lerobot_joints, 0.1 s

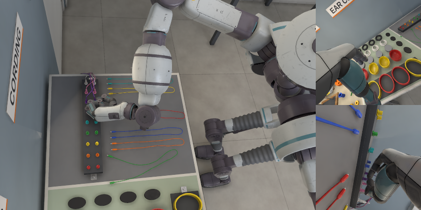R joints 141 20 -126 111 -151 96 -126, 809 -105 44, 41 -82 -39, 90 43 4, 0, tips 22 48 133, 27 69 136, 9 56 79. L joints 4 69 77 133 89 -100 22, 435 518 252, 0 0 -100, -100 0 0, 119, tips 21 14 152, 30 -130 154, 6 -130 154. Torso joints 281. Base. Camera 805 437 1068, -22 -44 -87, -98 11 19
{"right_j1.pos": 141.4, "right_j2.pos": 19.7, "right_j3.pos": -126.3, "right_j4.pos": 110.6, "right_j5.pos": -151.3, "right_j6.pos": 96.1, "right_j7.pos": -125.9, "right_grip.pos": 0, "right_thumb_x.pos": 22.0, "right_thumb_y.pos": 47.6, "right_thumb_z.pos": 132.6, "right_index_x.pos": 27.4, "right_index_y.pos": 69.2, "right_index_z.pos": 136.1, "right_middle_x.pos": 8.9, "right_middle_y.pos": 55.9, "right_middle_z.pos": 78.9, "left_j1.pos": 4.3, "left_j2.pos": 68.8, "left_j3.pos": 76.6, "left_j4.pos": 132.6, "left_j5.pos": 88.8, "left_j6.pos": -99.9, "left_j7.pos": 22.2, "left_grip.pos": 100, "left_thumb_x.pos": 21.4, "left_thumb_y.pos": 13.6, "left_thumb_z.pos": 151.9, "left_index_x.pos": 29.9, "left_index_y.pos": -129.6, "left_index_z.pos": 153.6, "left_middle_x.pos": 5.8, "left_middle_y.pos": -130.1, "left_middle_z.pos": 154.5, "t1.pos": 280.9, "forward.pos": 0.0, "left.pos": 0.0, "turn_left.pos": 0.0}

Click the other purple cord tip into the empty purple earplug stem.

{"right_j1.pos": 141.9, "right_j2.pos": 19.6, "right_j3.pos": -125.9, "right_j4.pos": 110.9, "right_j5.pos": -150.7, "right_j6.pos": 96.4, "right_j7.pos": -126.2, "right_grip.pos": 0, "right_thumb_x.pos": 22.0, "right_thumb_y.pos": 42.6, "right_thumb_z.pos": 132.6, "right_index_x.pos": 26.4, "right_index_y.pos": 74.2, "right_index_z.pos": 136.1, "right_middle_x.pos": 8.9, "right_middle_y.pos": 55.9, "right_middle_z.pos": 78.8, "left_j1.pos": 4.3, "left_j2.pos": 68.7, "left_j3.pos": 76.6, "left_j4.pos": 132.6, "left_j5.pos": 88.8, "left_j6.pos": -99.9, "left_j7.pos": 22.1, "left_grip.pos": 100, "left_thumb_x.pos": 21.4, "left_thumb_y.pos": 13.6, "left_thumb_z.pos": 151.9, "left_index_x.pos": 29.9, "left_index_y.pos": -129.6, "left_index_z.pos": 153.6, "left_middle_x.pos": 5.8, "left_middle_y.pos": -130.1, "left_middle_z.pos": 154.5, "t1.pos": 281.0, "forward.pos": -0.1, "left.pos": -0.2, "turn_left.pos": 0.0}
